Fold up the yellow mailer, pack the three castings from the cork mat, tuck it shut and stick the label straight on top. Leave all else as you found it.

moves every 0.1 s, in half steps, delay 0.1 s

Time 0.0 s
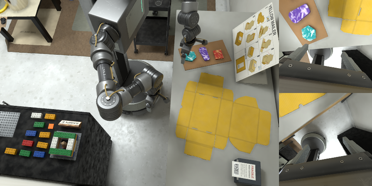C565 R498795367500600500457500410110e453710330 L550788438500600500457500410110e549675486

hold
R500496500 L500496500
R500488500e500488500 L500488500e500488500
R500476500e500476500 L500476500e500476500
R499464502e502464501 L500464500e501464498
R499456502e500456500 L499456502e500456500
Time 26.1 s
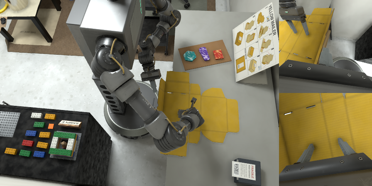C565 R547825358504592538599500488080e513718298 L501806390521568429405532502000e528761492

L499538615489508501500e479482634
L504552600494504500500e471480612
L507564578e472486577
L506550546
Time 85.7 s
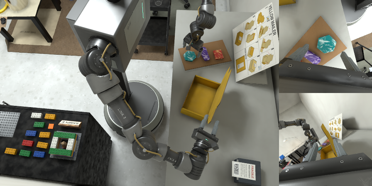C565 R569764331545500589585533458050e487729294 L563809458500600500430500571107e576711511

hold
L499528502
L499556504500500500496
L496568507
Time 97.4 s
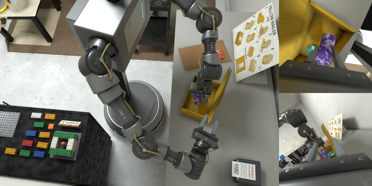C565 R569764331545500589585532458050e487729294 L561803372500600501402499518047e560708425

L501596503
L501592504
L501570503
L498544499499500497512
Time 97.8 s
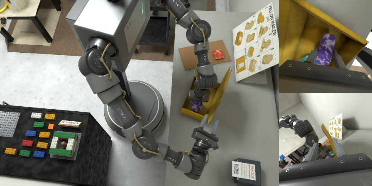C565 R569764331545500589585532458050e487729294 L561819372500600501402499517047e553717422

L500520500
hold
hold
hold
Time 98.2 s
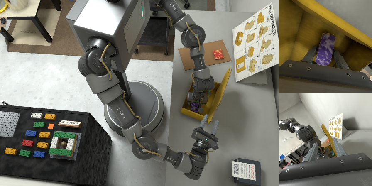C565 R569764331545500589585532458050e487729294 L561825371501600500402501517059e548721420

hold
hold
L500472500
L500442500
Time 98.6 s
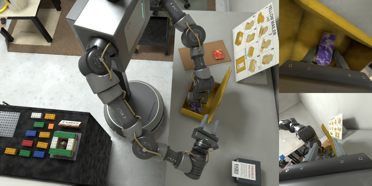C565 R569764331545500589585532458050e487729294 L561825371501600500402501517059e549721420

L502406501
L502392507499498502521e562430528
L516412535497480501500e569444553
L531446567496460501537
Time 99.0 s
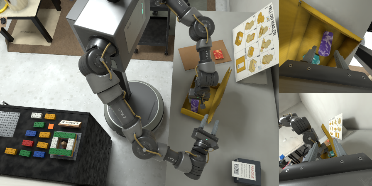C565 R569764331545500589585532458050e487729294 L561809372501600500401501517059e559711425

L546478594496444501500
L555490605493438502500
L557498610492434499500
L559498613492432498500
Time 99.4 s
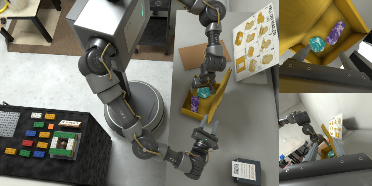C565 R569764331545500589585532458050e487728294 L569802387501600496401501483096e573709445

L559498613492430498500e531506627
L560500615492430498500e522502624
L560502615495432496500
L561504618495432494500
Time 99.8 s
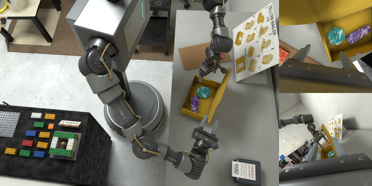C565 R569764331545500589585532458050e487729294 L582802410506600492420500440096e580711471

L561510614495432494500
L559520613496432492500
L557528610498434493500e486508584
L557528612498434493500e484506577
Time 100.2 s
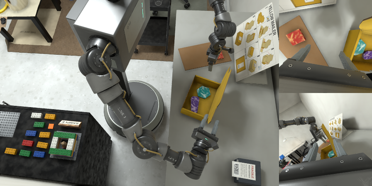C565 R569764331545500589585532458050e487729294 L594804433513599494457500410096e579712493

L559520613498432493500e484502570
L554512607499436491500e483500562
L536504572500460494500
L514500530501484498500
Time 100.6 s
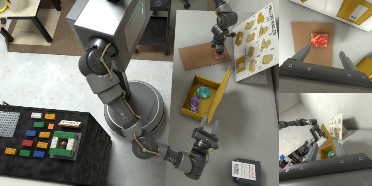C565 R569764331545500589585532458050e487729294 L606808455520598500503500400096e576713508

hold
hold
hold
hold
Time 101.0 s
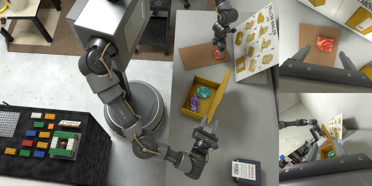C565 R569764331545500589585532458050e487729294 L608808459520598502510500401096e575713510

L502528501500502500500
L504554499500502500497
L504568499500504500500
L507556498
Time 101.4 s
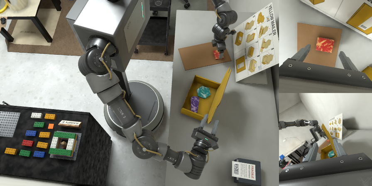C565 R569763331545500589585532458050e487729294 L608814459520598502509500400096e575716508

L506544500
L506532502
L504518501
L500508500501500498473
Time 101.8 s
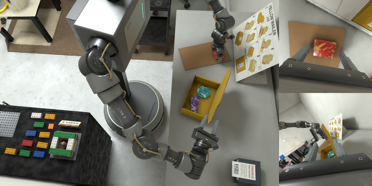C565 R569764331545500589585532458050e487729294 L609823459520598502508500400093e573721505

L498502499
L498500499500500500500
L500500500
L500500500500500500490
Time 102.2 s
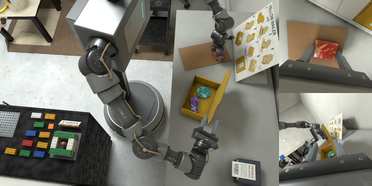C565 R569764331545500589585532458050e487729294 L609824459521598502508500400070e573722504

L500500500500500500490
L500500500500500500490
L500498500
L500488500
L500454500
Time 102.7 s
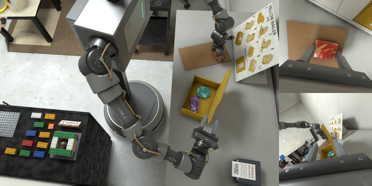C565 R569764331545500589585532458050e487729294 L610824459521598502508500400070e573722504

L500426500e516456522
L502438501
L499472502
hold
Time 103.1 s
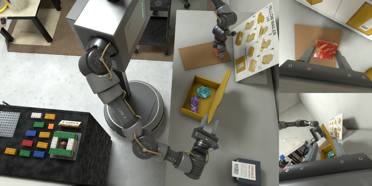C565 R569764331545500589585532458050e487729294 L610813459521598502508500400070e575715508

hold
hold
L490486472500506500500
L480474443500510500500
